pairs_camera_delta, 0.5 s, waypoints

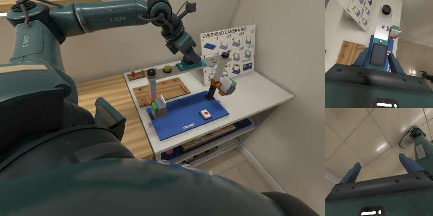R 333 774 515, 1 66 75, -100 -2 3, 110. L 113 -196 509, 58 32 74, 39 69 -61, 56. Base. Head 43 49. Camera 1327, 0 -66 -75

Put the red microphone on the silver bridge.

R: position x=+1 y=-1 z=-1 rotation rx=+0.0 ry=+0.0 rz=+0.1 | L: position x=-17 y=-8 z=-19 rotation rx=-0.4 ry=+0.4 rz=+0.4 | base forward=+0 left=+0 turn_left=+0.0
